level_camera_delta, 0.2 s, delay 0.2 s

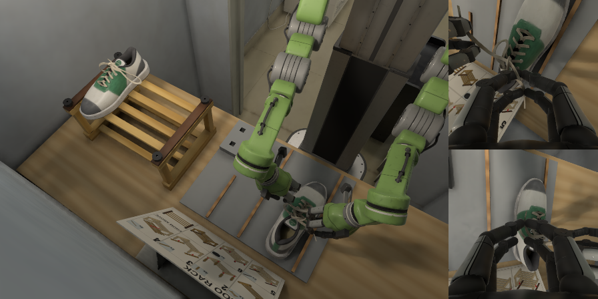R 135 874 344, 39 92 4, 83 -33 -45, 0, tips 18 -4 144, 18 10 144, -18 8 147, -18 -18 146. L 211 892 252, -41 91 10, 88 42 -23, 0, tips 18 2 143, 18 -9 144, -18 -5 142, -18 9 144. Base. Camera 1024, -4 87 49, 100 4 0

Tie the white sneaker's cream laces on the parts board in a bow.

R501507498493503496500t500508496i500487494m500499499r500500500 L500500501500500500500t500495498i500511495m500510496r500485492 B500500500
